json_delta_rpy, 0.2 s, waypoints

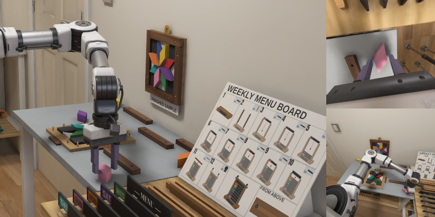R 596 -301 33, 0 0 -100, -95 -30 0, 47. Base. Camera 294 -1666 598, 31 91 -27, 95 -31 4

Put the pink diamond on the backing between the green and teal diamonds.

{"arm": {"position": {"x": 0.1, "y": -0.1, "z": 0.6}, "grip": 0.25}}
